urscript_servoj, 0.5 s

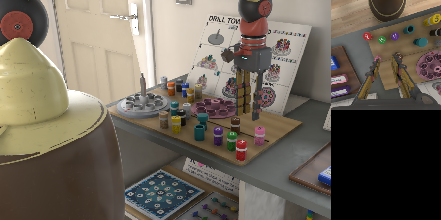R joints 19 21 37 87 1 34 -8, 562 -180 104, -1 1 -100, 22 98 1, 36. Torso joints 305. Base. Camera -297 -745 550, 64 66 -40, 71 -71 -5
servoj([0.3329, 0.3728, 0.6537, 1.5251, 0.0216, 0.5963, -0.1341])
rq_move(185)
set_torso([0.305])
set_base([0.000, 0.000, 0.0000])

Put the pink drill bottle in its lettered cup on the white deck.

servoj([0.3812, 0.4170, 0.6496, 1.4844, -0.0014, 0.5900, -0.1436])
set_base([0.000, 0.000, -0.0002])
